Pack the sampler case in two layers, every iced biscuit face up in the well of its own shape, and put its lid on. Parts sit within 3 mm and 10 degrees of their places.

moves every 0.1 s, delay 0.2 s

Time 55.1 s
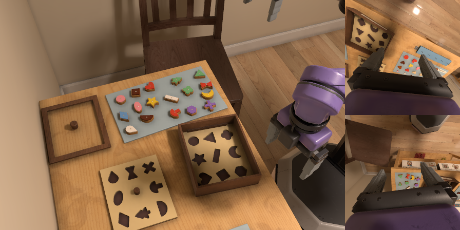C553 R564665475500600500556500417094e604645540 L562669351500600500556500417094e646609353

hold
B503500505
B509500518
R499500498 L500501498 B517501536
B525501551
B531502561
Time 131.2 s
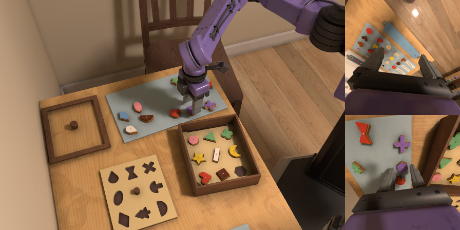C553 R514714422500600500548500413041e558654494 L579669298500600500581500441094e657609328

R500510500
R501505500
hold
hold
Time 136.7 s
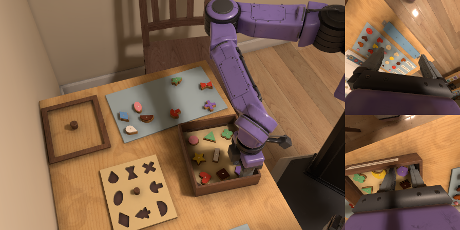C553 R546719369500600500522500402040e533655452 L579669298500600500581500441094e657609328

hold
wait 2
R501493500
R501485500
R500474500
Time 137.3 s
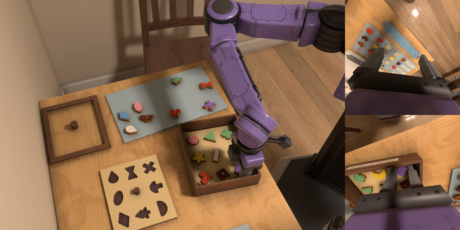C553 R546719369500600500522500402032e533655452 L579669298500600500581500441094e657609328

R498468500
R491470498
R482477496
R468486493
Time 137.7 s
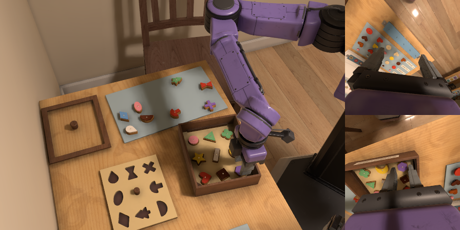C553 R546711369500600500522500402032e533652452 L579669298500600500581500441094e657609328

R456491491e498501492
R447496489500501500500e498503489
R443499488e497503485
R441500487e497502481
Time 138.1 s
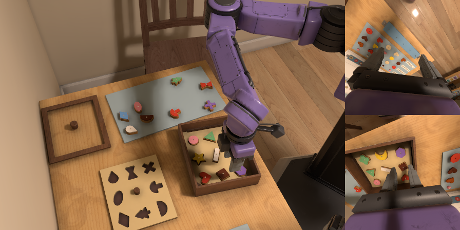C553 R536704367500600500522500402032e533650451 L579669298500600500581500441094e657609328

R440500487500501501500e497502477
R440500487
R439500487
R439502487
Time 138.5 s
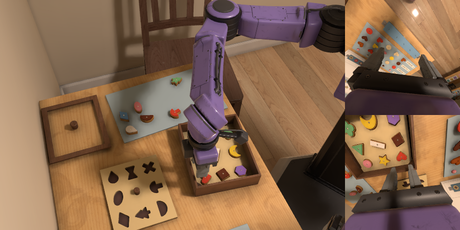C553 R514703362501600500520500402032e532651444 L579669298500600500581500441094e657609328

R440504487499501501500
R445507488
R452509489
R465509492
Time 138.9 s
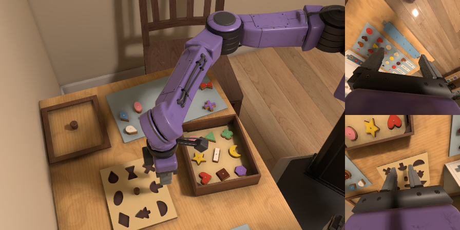C553 R491704358501600500520500402032e532651431 L579669298500600500581500441094e657609328

R477508495
R488505498
hold
hold
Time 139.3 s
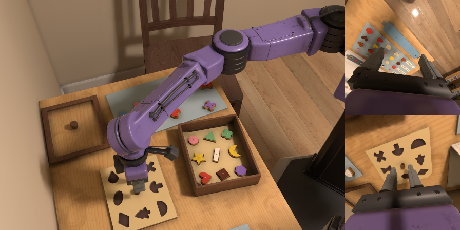C553 R477707354501600500519499402032e535652415 L579669297500600500581500441094e657609328

hold
R500510500
R500520499
R500526500e501514497
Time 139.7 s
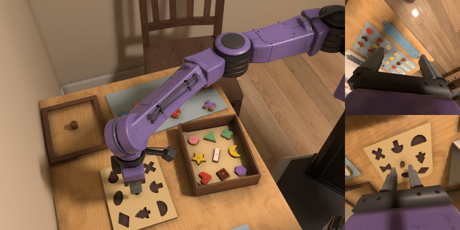C553 R476708354500600499519499402032e535653414 L579669298500600500581500441094e657609328

R500524500
R500518500
R500512500
R500507499
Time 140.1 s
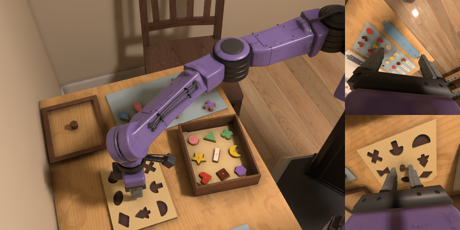C553 R476716354500600500519500402032e536657413 L579669298500600500581500441094e657609328

hold
R500502500
hold
R500500500500500500476
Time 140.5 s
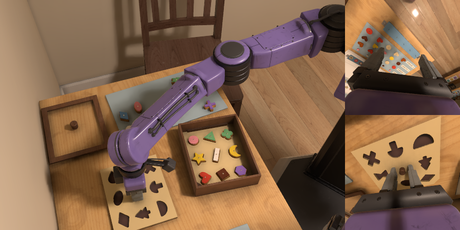C553 R476719354500600500519500402032e536658412 L579669298500600500581500441094e657609328

R501500500
hold
hold
R500496500
